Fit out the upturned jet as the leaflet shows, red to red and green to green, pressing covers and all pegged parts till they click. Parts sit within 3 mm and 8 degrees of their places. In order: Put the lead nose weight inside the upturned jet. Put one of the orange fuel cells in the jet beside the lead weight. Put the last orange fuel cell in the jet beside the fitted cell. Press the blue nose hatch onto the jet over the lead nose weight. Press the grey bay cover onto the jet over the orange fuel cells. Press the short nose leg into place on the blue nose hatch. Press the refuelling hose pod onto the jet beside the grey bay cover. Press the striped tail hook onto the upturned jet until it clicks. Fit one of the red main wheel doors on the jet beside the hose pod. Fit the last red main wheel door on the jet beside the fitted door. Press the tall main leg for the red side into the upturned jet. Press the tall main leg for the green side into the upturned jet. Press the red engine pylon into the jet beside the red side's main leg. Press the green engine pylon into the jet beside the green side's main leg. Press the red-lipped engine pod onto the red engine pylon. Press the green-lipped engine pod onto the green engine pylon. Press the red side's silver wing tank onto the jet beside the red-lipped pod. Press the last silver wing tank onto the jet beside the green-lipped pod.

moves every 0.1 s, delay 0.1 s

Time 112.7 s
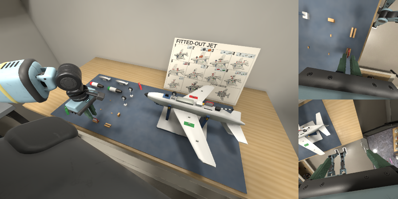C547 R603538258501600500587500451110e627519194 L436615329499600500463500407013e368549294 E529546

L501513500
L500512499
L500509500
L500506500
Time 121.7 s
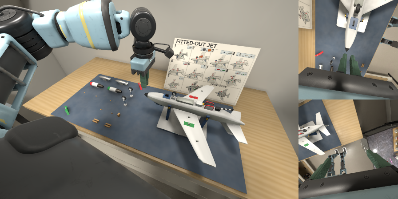C547 R603539258501600500587500451110e627519194 L494581344500600501463501407011e421528329 E529546

L450523520
L458527517
L468529513
L479528509500501500500
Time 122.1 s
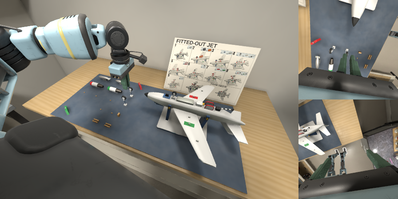C547 R603538258501600500587500451110e627519194 L474592352500600500463500407011e404535324 E529546

L488525505e492507497
L494519502
L498512501
L499506501
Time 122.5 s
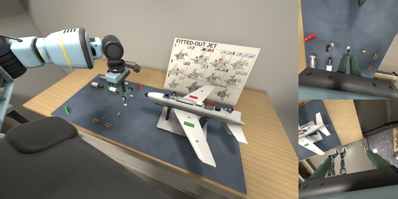C547 R603538258501600500587500451110e627519194 L469602355500600500462500408011e399539322 E529546

L500502500
hold
L500500500
hold
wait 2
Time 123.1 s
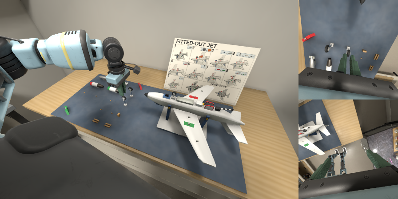C547 R603538258501600500587500451110e627519194 L469603355500600500462500408011e399540323 E529546

L500500500500500500515
hold
hold
hold
L500502500
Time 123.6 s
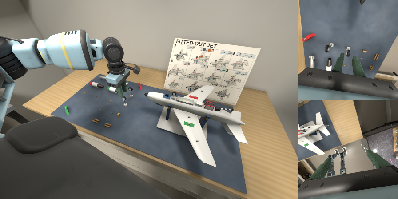C547 R603538258501600500587500451110e627519194 L469603355500600500462500408026e399540323 E529546

L500507500
L500514500
L500520500
L500523501
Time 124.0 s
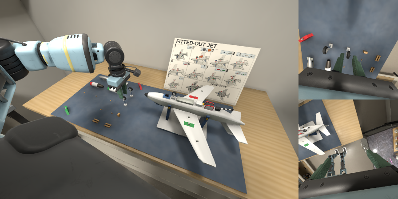C547 R603538258501600500587500451110e627519194 L469607355500600500462500408026e399541323 E529546

L500523501
L500522500
L500521500e504504502
L500519500
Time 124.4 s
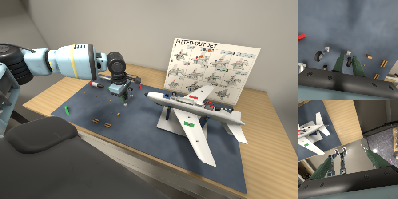C547 R603539258501600500587500451110e627519194 L469617355500600500462500408026e400545323 E529546

L500515500
L500512499
L500507500
L500504500
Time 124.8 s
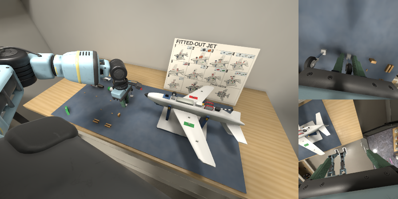C547 R603539258501600500587500451110e628519194 L469624355500600500462500408026e402547324 E529546

hold
hold
L500500500500499500474
hold
hold
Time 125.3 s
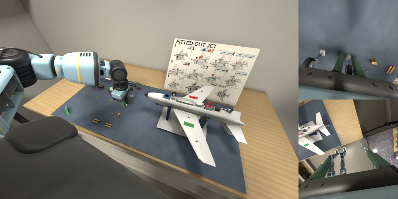C547 R603539258501600500587500451110e628519194 L469625355500600500462500407022e402548324 E529546

hold
hold
hold
L500497501
L500494501
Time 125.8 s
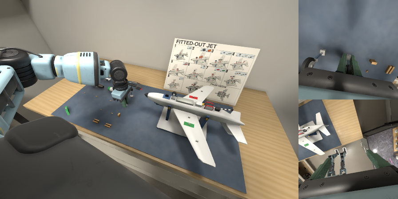C547 R603539258501600500587500451110e628519194 L469625355500600500462500407014e402548324 E529546

L500490501
L501485499
L504475498
L509465498
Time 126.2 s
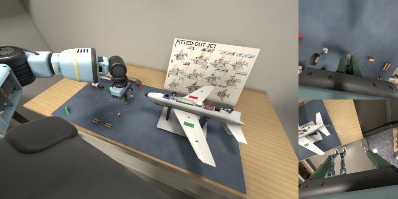C547 R603539258501600500587500451110e628519194 L470619355500600500463500407013e401546324 E529546

L519457496e511483505
L531451493e522478509
L540453491e530478510
L546458490e537478511
